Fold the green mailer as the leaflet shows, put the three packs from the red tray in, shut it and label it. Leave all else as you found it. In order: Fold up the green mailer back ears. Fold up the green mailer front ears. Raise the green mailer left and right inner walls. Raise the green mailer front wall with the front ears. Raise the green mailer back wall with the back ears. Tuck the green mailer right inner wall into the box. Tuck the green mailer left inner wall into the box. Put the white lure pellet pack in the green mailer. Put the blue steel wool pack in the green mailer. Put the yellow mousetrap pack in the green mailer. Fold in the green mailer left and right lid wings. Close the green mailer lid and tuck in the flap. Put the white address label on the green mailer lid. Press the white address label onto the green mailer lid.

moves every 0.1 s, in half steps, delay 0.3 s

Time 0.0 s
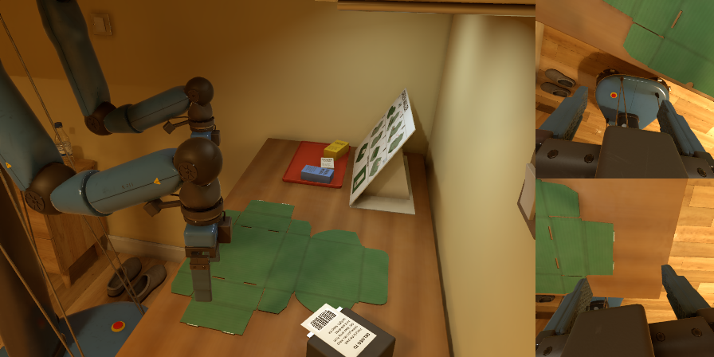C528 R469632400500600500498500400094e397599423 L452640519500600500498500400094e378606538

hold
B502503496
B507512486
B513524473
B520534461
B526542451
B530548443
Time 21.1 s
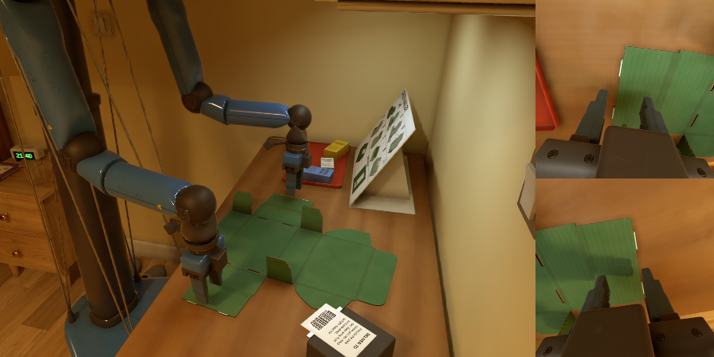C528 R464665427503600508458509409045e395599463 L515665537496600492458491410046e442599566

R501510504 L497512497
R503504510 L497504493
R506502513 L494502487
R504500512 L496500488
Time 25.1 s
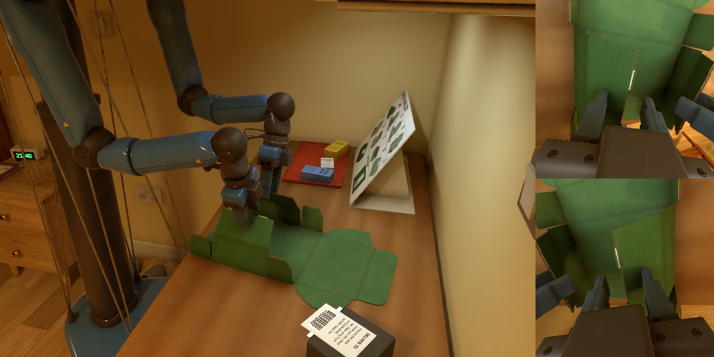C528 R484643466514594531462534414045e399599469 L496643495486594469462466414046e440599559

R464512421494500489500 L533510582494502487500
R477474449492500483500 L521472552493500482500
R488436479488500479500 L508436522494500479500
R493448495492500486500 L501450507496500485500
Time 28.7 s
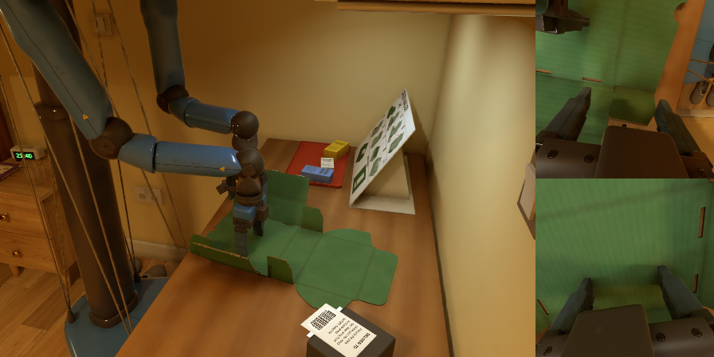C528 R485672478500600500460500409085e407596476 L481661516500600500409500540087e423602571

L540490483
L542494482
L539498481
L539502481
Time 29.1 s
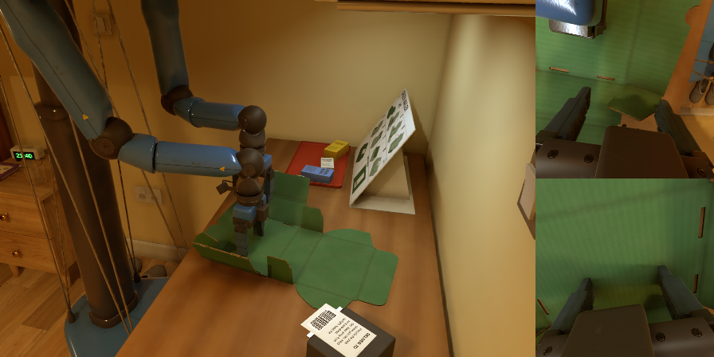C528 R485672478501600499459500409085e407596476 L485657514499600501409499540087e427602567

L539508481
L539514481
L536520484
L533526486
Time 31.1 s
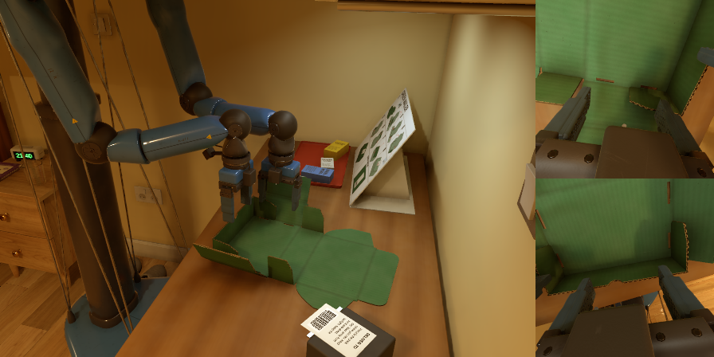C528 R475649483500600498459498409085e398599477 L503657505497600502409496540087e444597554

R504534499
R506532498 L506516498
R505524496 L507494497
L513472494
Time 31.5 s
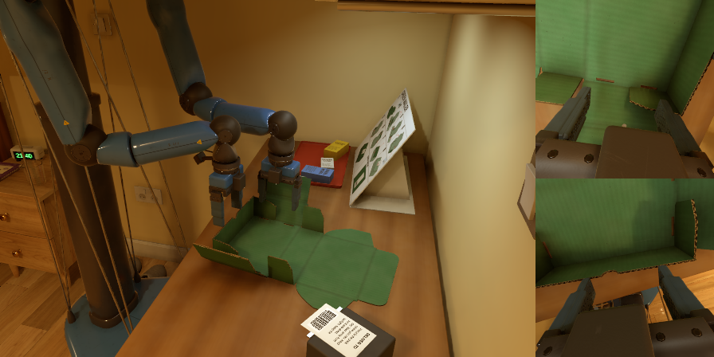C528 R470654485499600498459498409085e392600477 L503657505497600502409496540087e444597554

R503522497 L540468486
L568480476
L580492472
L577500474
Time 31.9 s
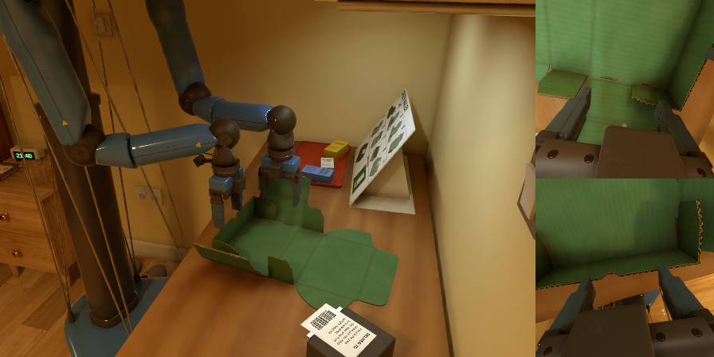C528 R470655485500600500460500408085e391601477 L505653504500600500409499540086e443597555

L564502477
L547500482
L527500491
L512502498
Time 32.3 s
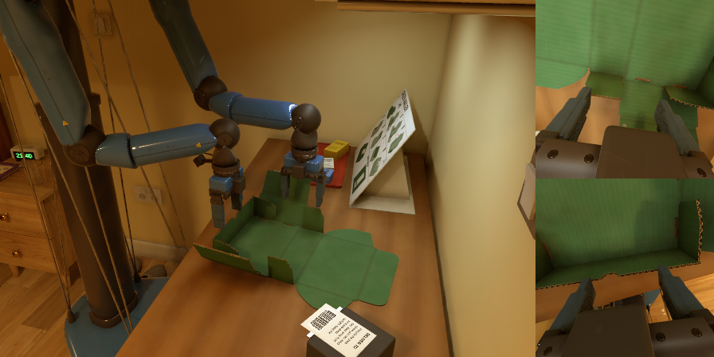C528 R470655485500600500460500408085e391601477 L520651499500600500409500540086e456591547

hold
hold
hold
hold
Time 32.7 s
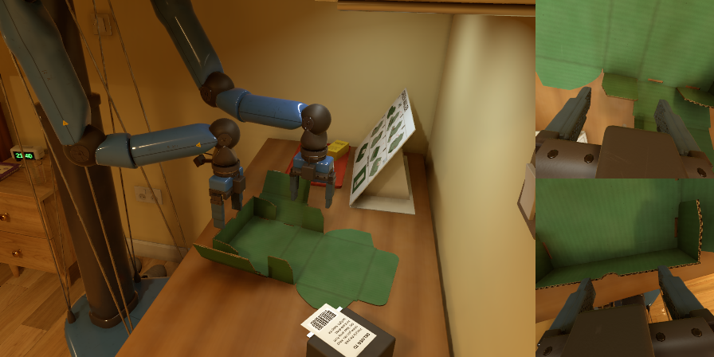C528 R470655485500600500460500408085e391601477 L525650497500600500409500540086e461587544

L506506498
L509508498
hold
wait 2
L509534498
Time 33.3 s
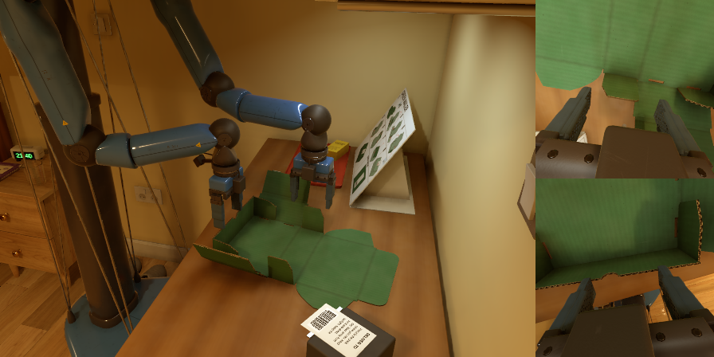C528 R470655485500600499460500408085e391601477 L525651497500600500409500540086e461587544

L510562497
L507562499
L501548502
L495530504
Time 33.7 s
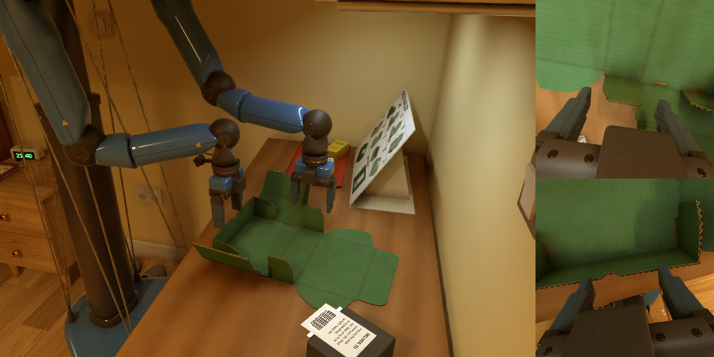C528 R470655485500600499460500408085e391601477 L526656497500600500409500540086e462586543

L493512503
L488494504
L485482507
L483480508
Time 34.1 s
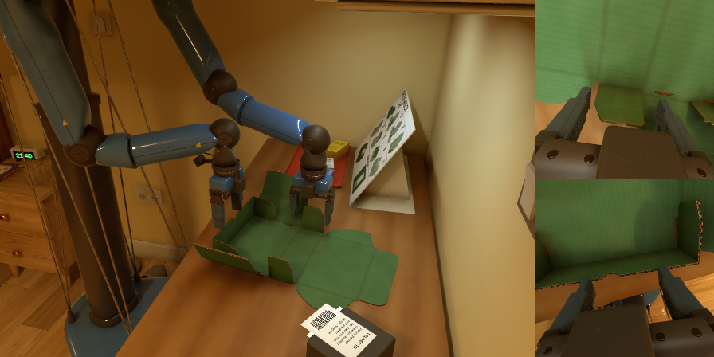C528 R470655485500600500460500408085e391601477 L525664497500600500409500540086e463586542

L478484510
L473488511
L470492514
L467496516
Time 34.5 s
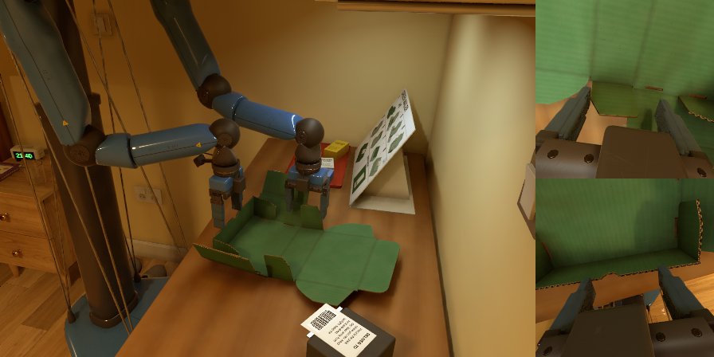C528 R470655485500600500460500408085e391601477 L522659499501600499409502540087e458589545

L464500516
L464506516
L464510516
L466516515
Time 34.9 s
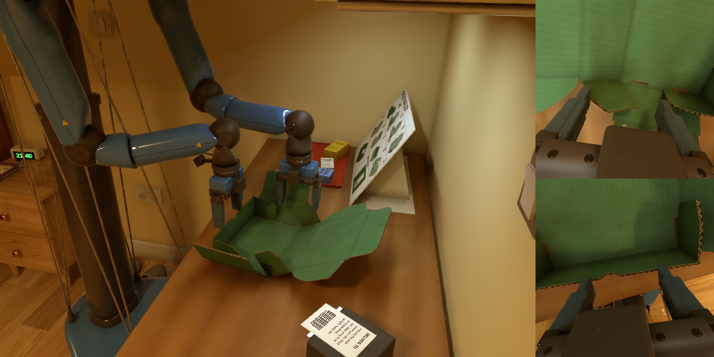C528 R470655485500600500460500408085e391601477 L516655501503600499409503540087e452593549

L466520515
L467526516
L469530515
L472536513
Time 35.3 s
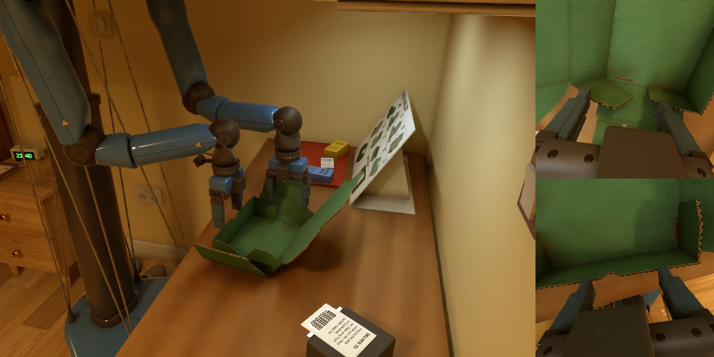C528 R470655485501600499460500408085e391600477 L509654503504600498409504540087e446596553

L475538510503502510484
L483536504
L492534499
L493534498
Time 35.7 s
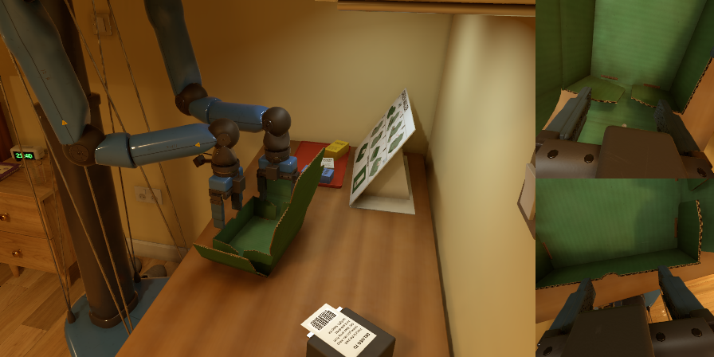C528 R470655485501600499460500408085e391600477 L503656506504600498409504540085e440598557

L502530490
hold
R504522499 L503528487
hold
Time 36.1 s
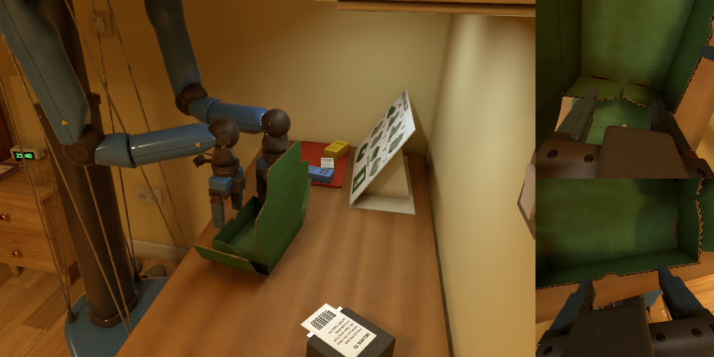C528 R470655485501600499460500408085e391600477 L501657506500600501409499541071e440598557

hold
hold
R516490495500500500477
R528458487503500495500
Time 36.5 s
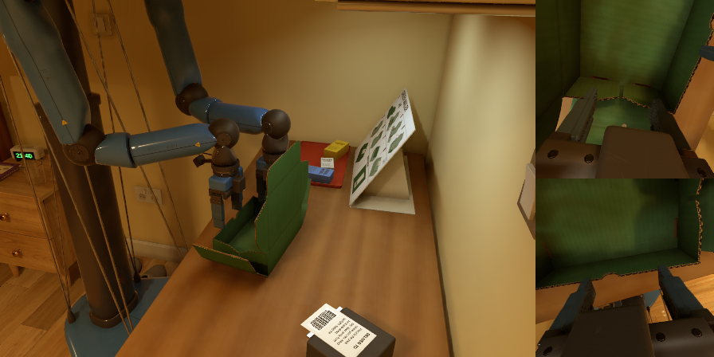C528 R470655485501600499460500408085e391601477 L501657506500600502409499541071e441598556

R538426474507498489500
R533418455510498487500 L501528494
R515446423510498484500
R498480396509498485500
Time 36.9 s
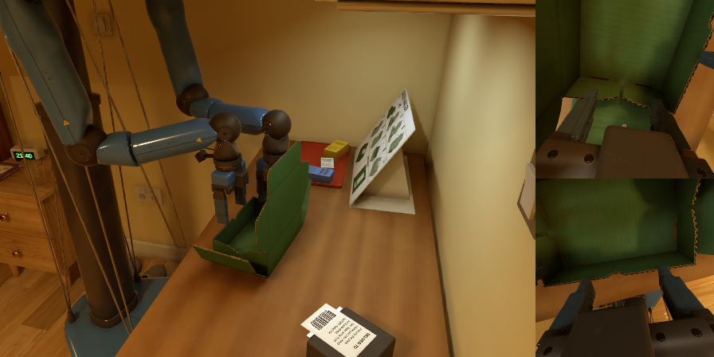C528 R474649483505600501460503408085e392601477 L501657505499600501409499541071e441598556

R488500384509498485500
R487504382509498485500
R485504383509498485500
R487504385509500485500
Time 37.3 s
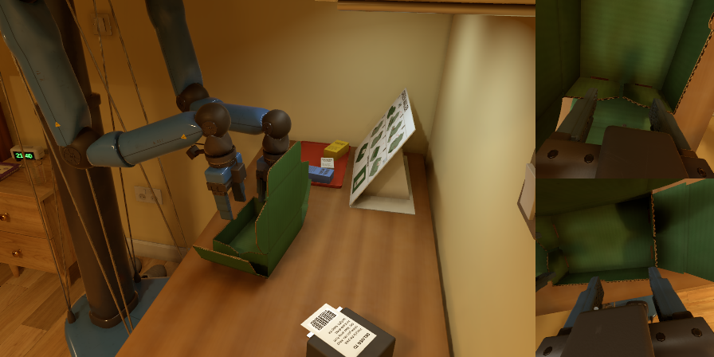C528 R475638465517598509463514408062e391601473 L501657505499600501409499541071e441598556

R488504384509500485500
R488508386507498487500
R490528405506498488500
R495550430504500492500
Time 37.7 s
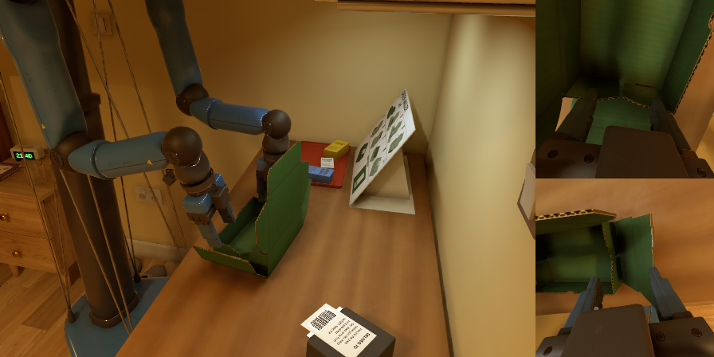C528 R471638440528595516466525409062e387601469 L501657505499600501409499541071e441598556

R500558464502500496500
R505554491
R506534501
hold
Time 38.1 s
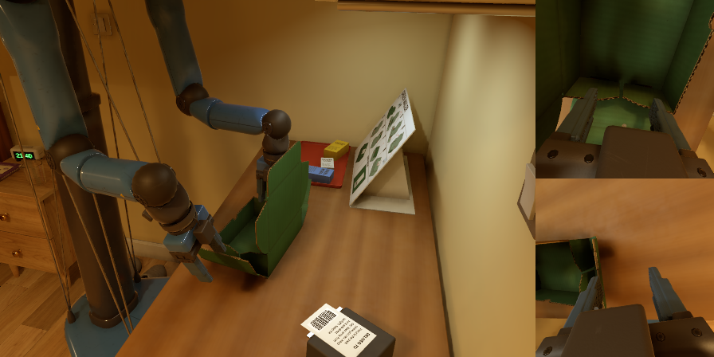C528 R468645422536591521470532410062e389600463 L501657505499600501409499541071e441598556

hold
hold
hold
hold
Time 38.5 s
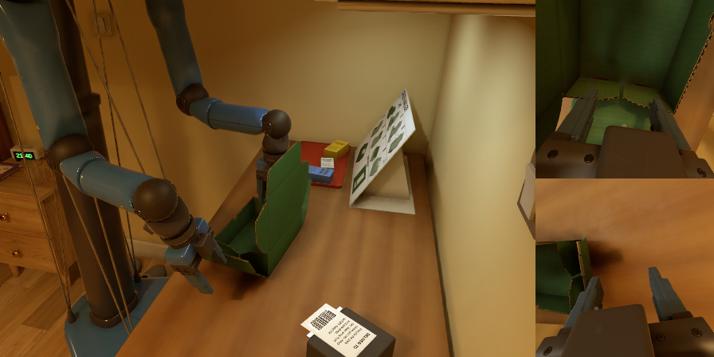C528 R468650422536591520470532410062e389600463 L501657505499600501409499541071e441598556

R507506497
R509508495
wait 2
R525502534497500497500
R547502570495500491500
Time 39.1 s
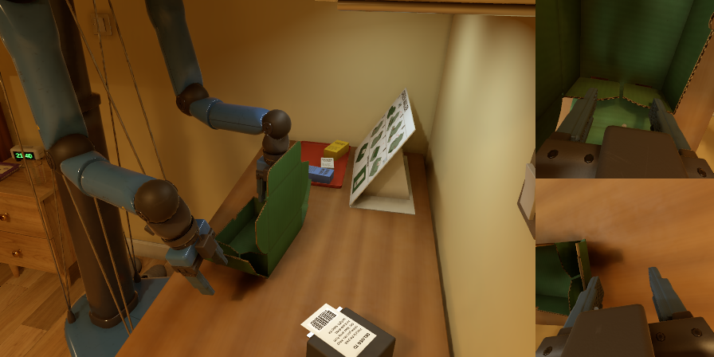C528 R469651422536591520470532410062e389600463 L501657505499600501409499541071e441598556

R549504584494500489500
R547508580494500489500
R541512567493500488500
R534512552494500487500
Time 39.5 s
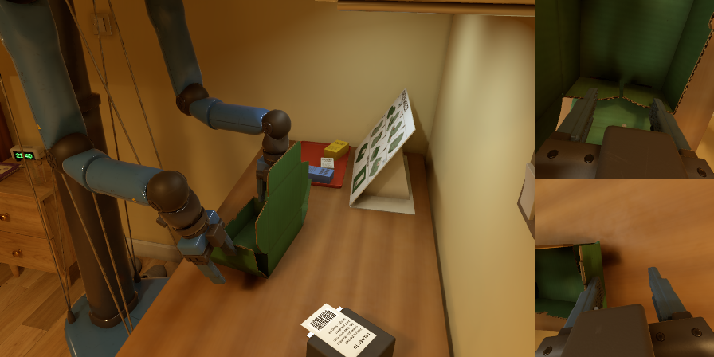C528 R475650432540590518471531409062e387601466 L501657505500600501409499541071e441598556

R529514546496500488500
R530514543494502489500
R530516543489504493500
R527518540483506495500
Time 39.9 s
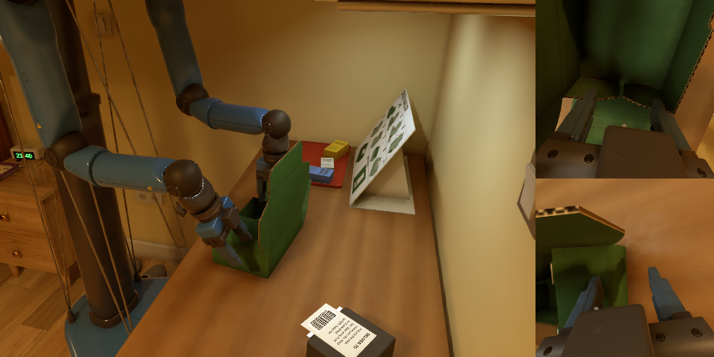C528 R482652445547587513473528408061e383602471 L501657505500600501409499541071e441598556

R516526523479512496500
R508534507475514497460
R504536492475514497500
R499538483476512496500
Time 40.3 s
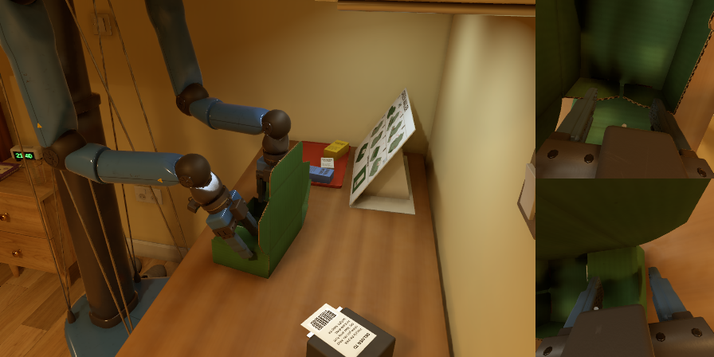C528 R487654454553585504472521406061e380602474 L501657505500600501409499542071e441598556

R498536478481510495500
R497532477485508494500
R497530484489508499500
R499528486490508503500
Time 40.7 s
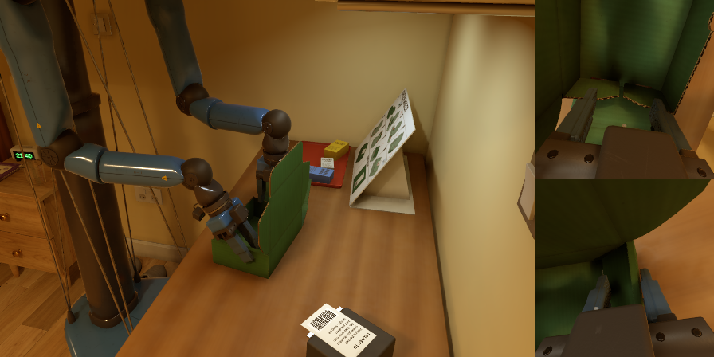C528 R488660454555582483463505407041e378602475 L501657505499600501409499541072e441598556

R502516490
R503508495497502503500
hold
R505504496501500502494
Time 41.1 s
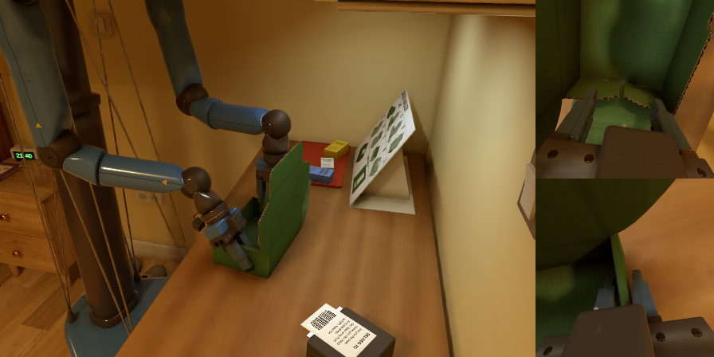C528 R486666451555578471457497410022e377602475 L501657505499600500409499541072e441598556

R505504496501500502500
hold
hold
hold
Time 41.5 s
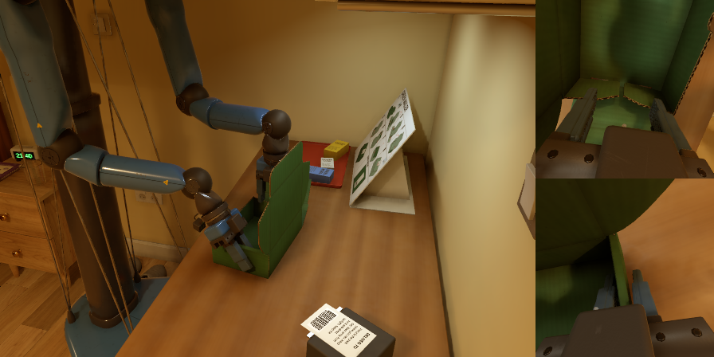C528 R486666451554579471457496410022e377602475 L501657505499600500409499541072e441598556

hold
R502502496498502501500
R499504486493506503500
R495506478487510506500
R495514481489510506500
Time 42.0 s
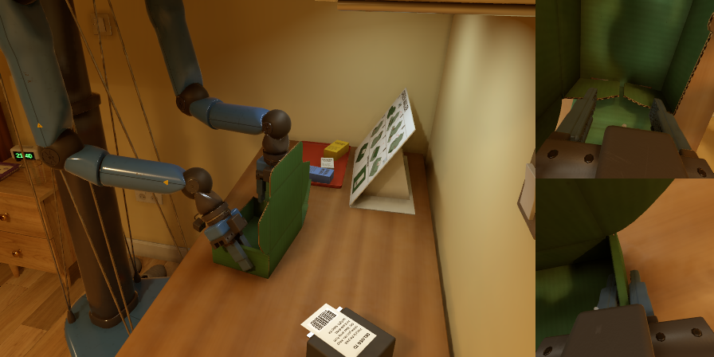C528 R486666451554579471457496410016e378602475 L501657505499600500409499541072e441598556

R497524484
R497534487
R497542487
R496546485
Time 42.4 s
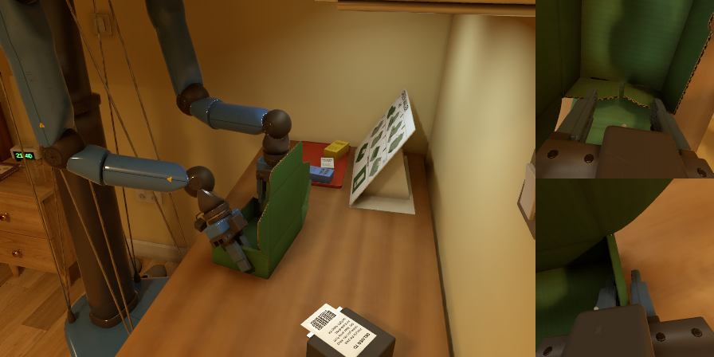C528 R486666449551578464453490412019e379602475 L501657505499600500409499541071e441598556

R496550485
R496548485
R497546484
hold
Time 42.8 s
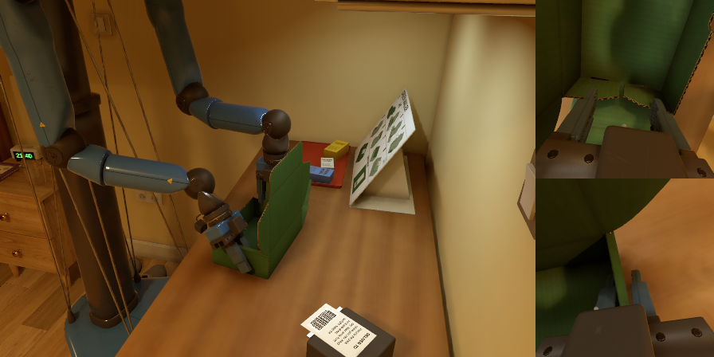C528 R486668449551578465453491412019e380602475 L501657505500600500409500541071e441598556

hold
R497526484493504498500
R499512486
R499500483
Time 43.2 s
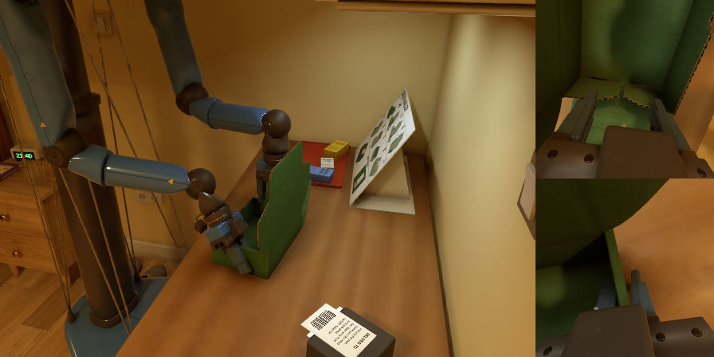C528 R485668449550580466454491412018e380602475 L501657505500600500409500541070e441598556

R498492481490506498500
R501500482
R503514485
R502524486
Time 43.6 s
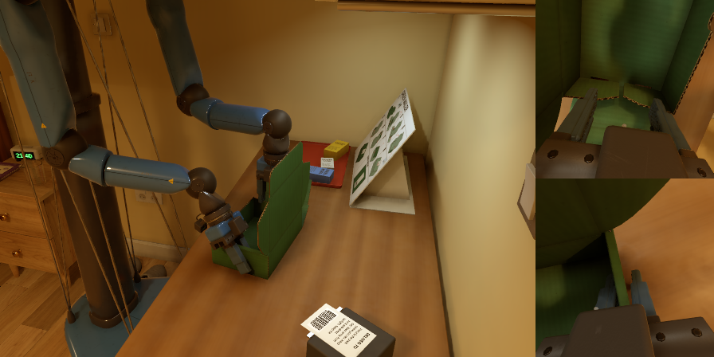C528 R485668449549580465453490412019e380602475 L501657504499600499409499541070e441598556

R502532486
R502542486
R500548484493504498500
R500548484
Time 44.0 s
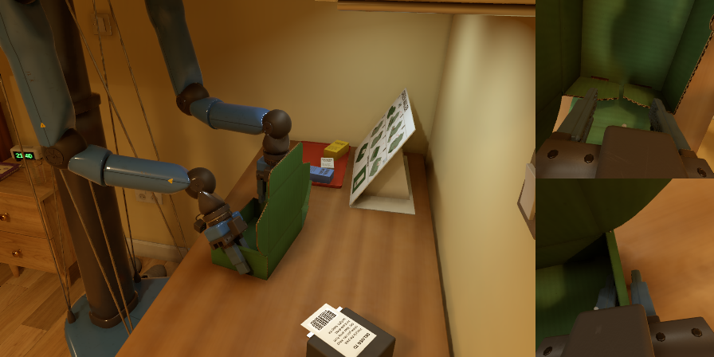C528 R485668449549580465453490412019e380602475 L501657504499600499409500541070e441598556

hold
hold
hold
R500528484493504498500
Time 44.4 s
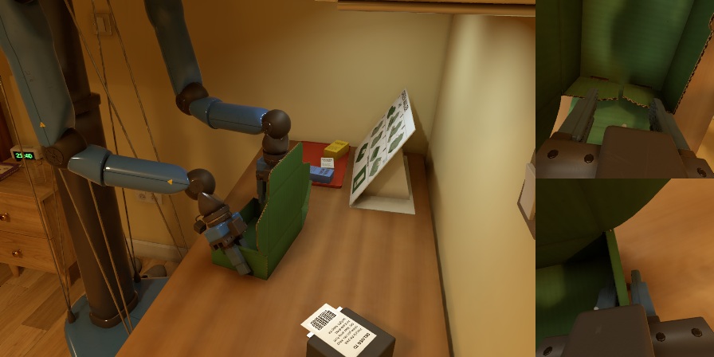C528 R485669449549580465453490412019e380602475 L501657504500600499409500541069e441598555

R502510486495504497500
R502498483492504496500
R502492483491504495500
R502500483
R502514483
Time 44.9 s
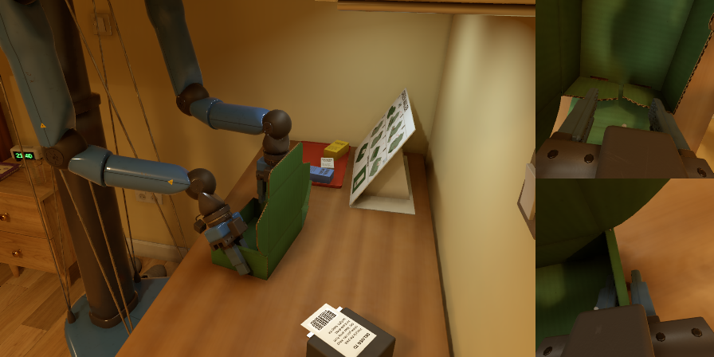C528 R485669449548580466453490412019e380602475 L501657504499600499409499541069e441598556

R502524483
R500532484
R499542483
R499550483
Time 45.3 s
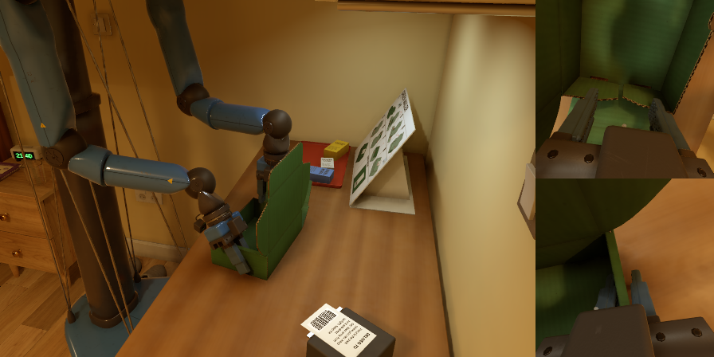C528 R485668449549580464453490412019e379602475 L501657504499600499409499541069e441598556

R498550481
R498550481
hold
hold
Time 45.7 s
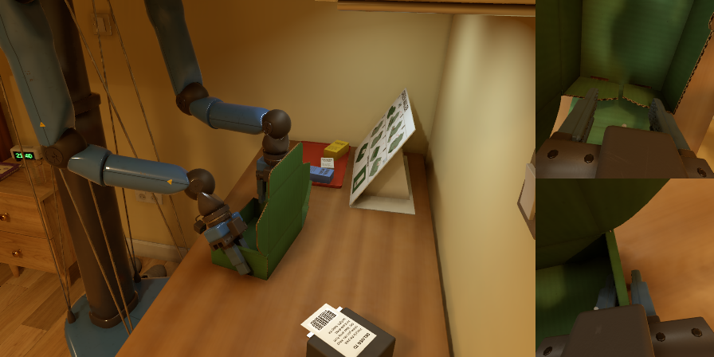C528 R485668449550579465453491412019e380602475 L501657504499600499409500541069e441598555

R499530480
R501516479493504498491
R502506480492504496491
R503500482493502495491
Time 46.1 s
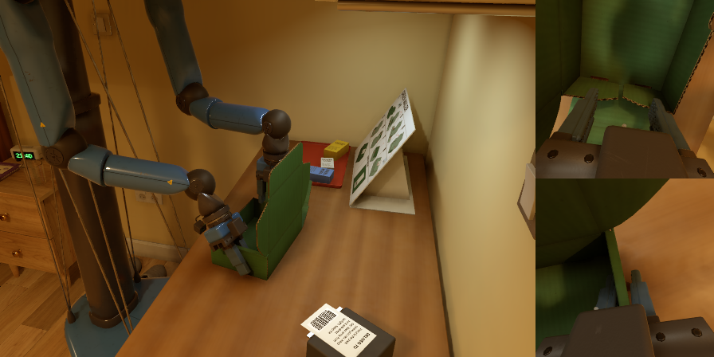C528 R485669449549580465453491412018e380602475 L501657504499600499409500541069e441598555

R505498483
R503500482492504496491
R503502482491504495491
R503504482492504496492
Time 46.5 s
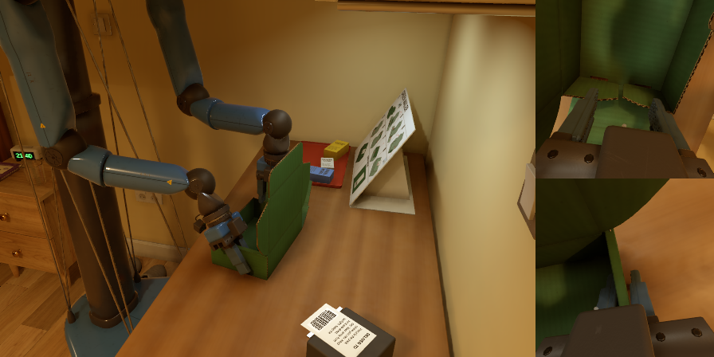C528 R485668449549580467454492412017e379602475 L501657504499600499409499541069e441598556

R502508480490504498500
R502512480489506496505
R501518479487508497500
R501524479
R501532479
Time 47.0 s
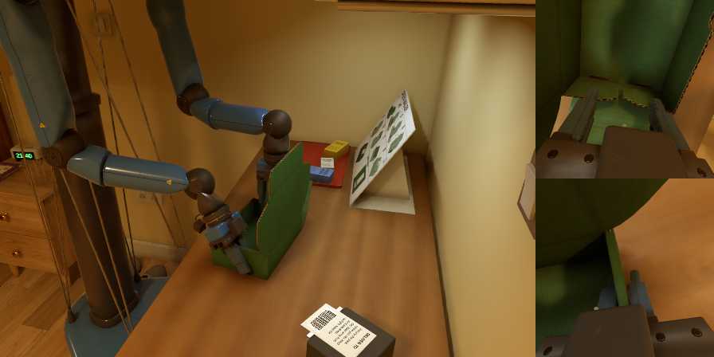C528 R485668449550580467454492412016e379602475 L501657504499600499409499541069e441598556

R501538479
R501544479
R500546477
R500548477
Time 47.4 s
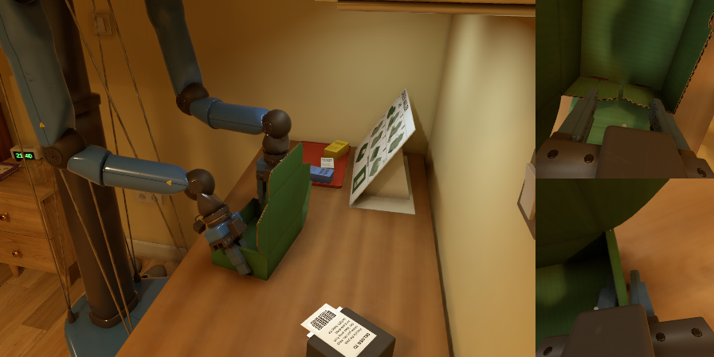C528 R485668448550580467454492412017e380602475 L501657504499600499409500541069e441598555

hold
hold
hold
hold
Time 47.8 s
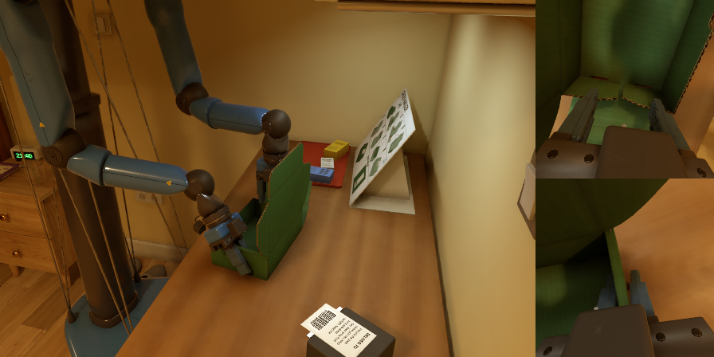C528 R485669448550580467454492412017e380602475 L501657504500600499409500541069e441598555

hold
hold
R503534485495504497500 L503498503498484501493
R505524491499500493490 L507464502494464505500
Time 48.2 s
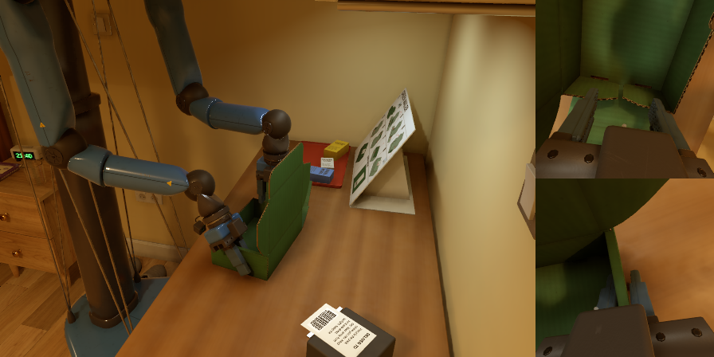C528 R485669448550580467454491412017e380602475 L501657504499600499409500541069e441598555

R507522497504496492500 L516430500485448507500
R510520500505492491500 L522418508482436509500
R506518498 L530446535482428512500
L539478558480424514500
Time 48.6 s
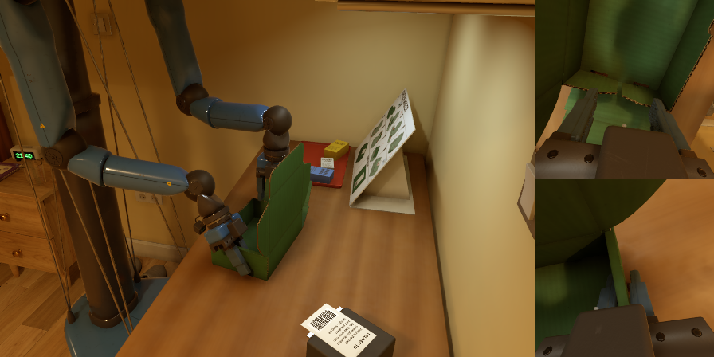C528 R485669449550580468454493411016e379602475 L501653505498600496404499528070e441599557

R504518492494500492493 L547496570480422514500
R504518492494500492493 L550504575480422514500
R504518492494502492493 L550504578480424514500
L547508575482426512500
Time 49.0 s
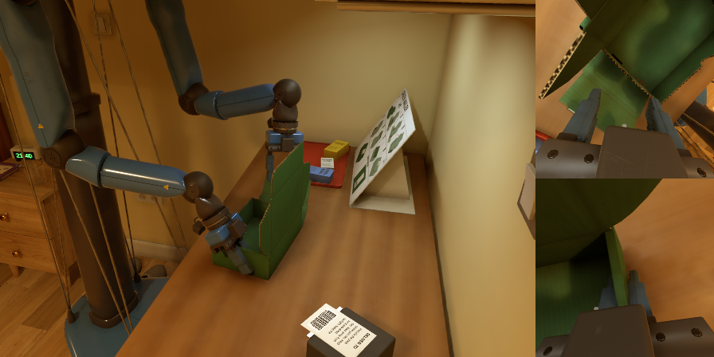C528 R486669449552581474457498409014e379602475 L507640512496598480404491475062e441599562

L539528561485436510500
L530550543488452507500
R504518492492502493500 L516558520493474503500
L507552502
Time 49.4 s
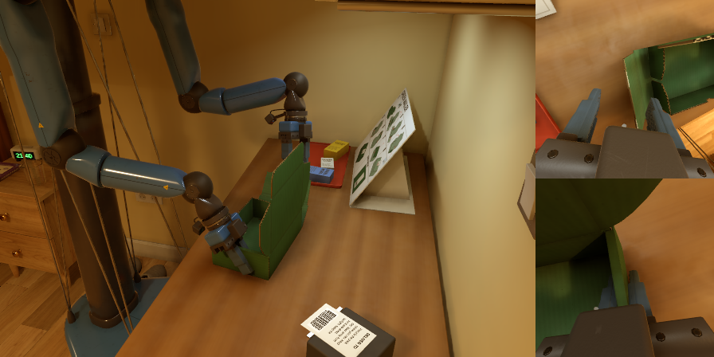C528 R486669450553581475458499409014e379602475 L517640530503593464435474428062e439600569

L502532496
hold
hold
hold
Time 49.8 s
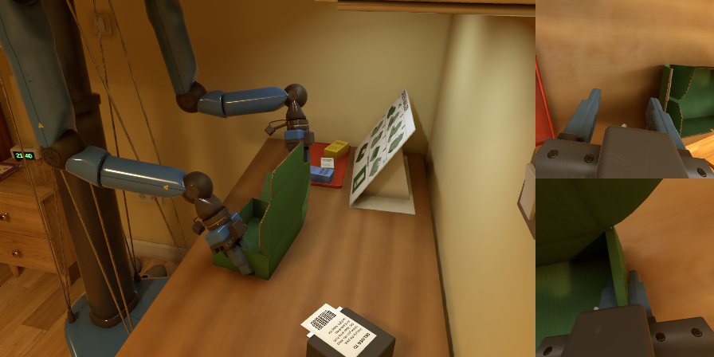C528 R486669450553581475458499409013e379602475 L521651535509591459454467418062e437601571

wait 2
L503502497
hold
L503502497
hold
L503502497
hold
